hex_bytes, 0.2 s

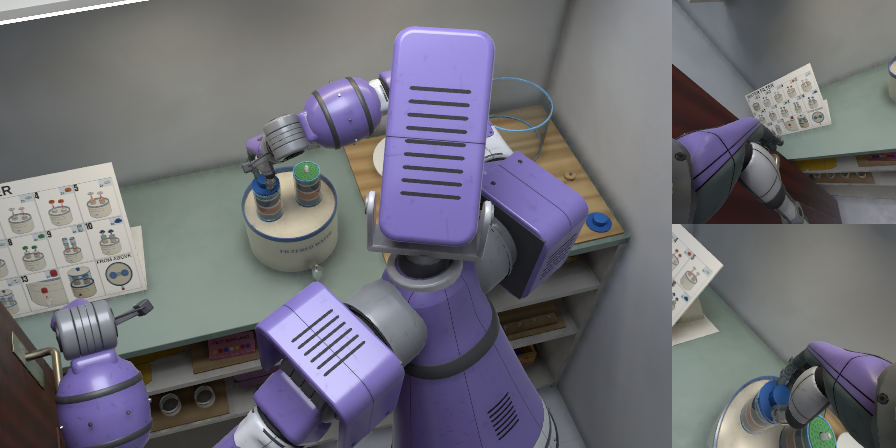R -180 1072 985, 0 100 -1, -50 1 87, 25, tips 15 27 124, 24 67 125, 6 67 125, -10 42 56. L -415 995 557, 0 100 0, 67 0 -74, 96, tips 15 12 123, 21 -106 124, 4 -106 125, -13 -107 122. Base. Camera 1307, -2 78 63, 100 3 0

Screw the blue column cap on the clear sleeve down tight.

7FC7FF8017F1808D5DE40800800800800800800800800800800800800800800800800800800000800800800800800800800800800800800800800800800
